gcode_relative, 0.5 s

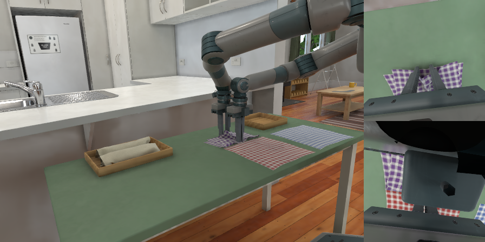R 556 181 14, -1 0 -100, 2 -100 0, 4. L 661 184 15, 0 -1 -100, 1 -100 1, 32. Base. Camera -260 1013 413, 82 -51 -25, -54 -84 -5

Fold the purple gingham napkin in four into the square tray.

T1 G91 G1 X0.0 Y0.0 Z0.0 A0.0 B0.0 C0.0 S6.4
T2 G91 G1 X-2.5 Y4.1 Z-0.1 A0.3 B0.1 C0.0 S32.3
